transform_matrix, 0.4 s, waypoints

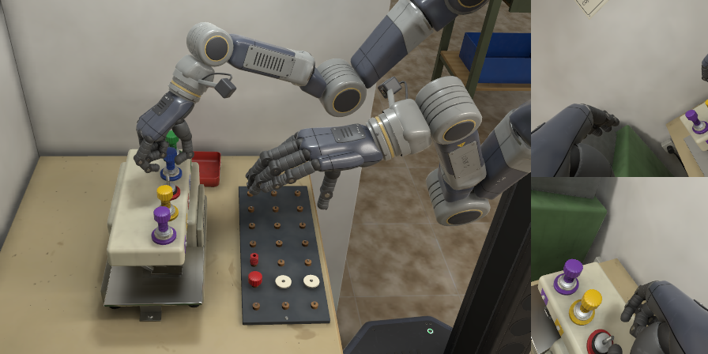R 644 -51 1003, -5 9 -99, 91 42 0, 17, tips 17 25 107, 17 69 108, 6 44 74, -10 40 66, -21 39 59. L 467 191 1138, 47 0 -88, -88 -1 -47, 96, tips 15 12 123, 21 -106 124, 4 -106 125, -13 -107 122, -28 -104 102. Base. Camera 610 819 1661, -13 -78 -62, -99 14 4
right matrix: -0.422 0.905 -0.048 0.644 0.901 0.425 0.091 -0.051 0.102 -0.005 -0.995 1.003; gripper: 0.017; thumb: 0.017 0.025 0.107; index: 0.017 0.069 0.108; middle: 0.006 0.044 0.074; ring: -0.010 0.040 0.066; little: -0.021 0.039 0.059
left matrix: 0.007 -0.882 0.471 0.467 -1.000 -0.006 0.003 0.191 0.000 -0.471 -0.882 1.138; gripper: 0.096; thumb: 0.015 0.012 0.123; index: 0.021 -0.106 0.124; middle: 0.004 -0.106 0.125; ring: -0.013 -0.107 0.122; little: -0.028 -0.104 0.102
base: 0.000 0.000 0.000

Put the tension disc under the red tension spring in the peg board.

right matrix: -0.423 0.905 -0.038 0.645 0.900 0.425 0.098 -0.052 0.105 0.008 -0.994 0.954; thumb: 0.017 0.025 0.106; index: 0.017 0.070 0.108
left matrix: 0.007 -0.882 0.470 0.467 -1.000 -0.006 0.003 0.191 0.001 -0.470 -0.882 1.137
